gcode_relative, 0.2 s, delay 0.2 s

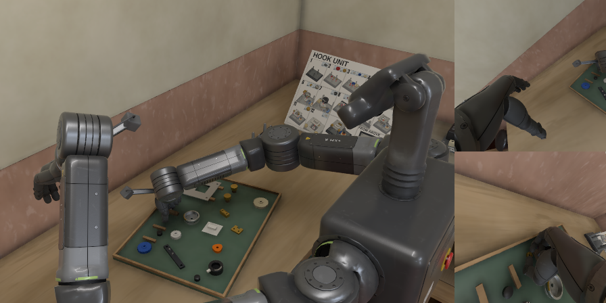R 609 26 6, 0 0 -100, 77 -64 0, 3, tips 17 33 106, 18 58 108, 7 44 70, -10 40 62, -22 39 56. L 480 334 325, 0 0 -100, -100 0 0, 96, tips 15 12 123, 21 -106 124, 4 -106 125, -13 -107 122, -28 -104 102. Base. Camera -129 634 845, 53 -65 -55, -78 -63 -1

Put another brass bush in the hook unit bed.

T1 G91 G1 X0.0 Y0.0 Z10.2 A0.0 B0.0 C0.0 S0.0
T1 M100 (thumb) 0.0 1.2 -0.6
T1 M100 (index) 0.1 -1.9 0.4
T1 M100 (middle) 0.1 0.0 -2.4
T1 M100 (ring) 0.0 0.9 -2.1
